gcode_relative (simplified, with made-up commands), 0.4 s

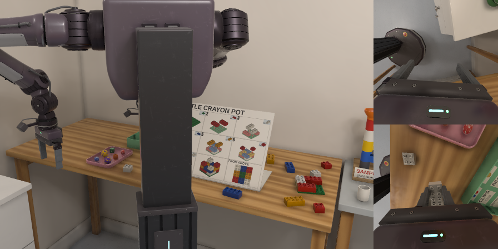R 443 11 80, 0 0 -100, 98 -21 0, 30. L 232 367 134, 0 0 -100, 82 57 0, 110. Base. Camera -1033 104 663, 94 -16 -31, -17 -99 1

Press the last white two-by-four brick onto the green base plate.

T1 G91 G1 X-75.0 Y-4.1 Z27.1 A0.1 B-0.4 C-19.0 S19.7
T2 G91 G1 X-0.2 Y0.8 Z-0.3
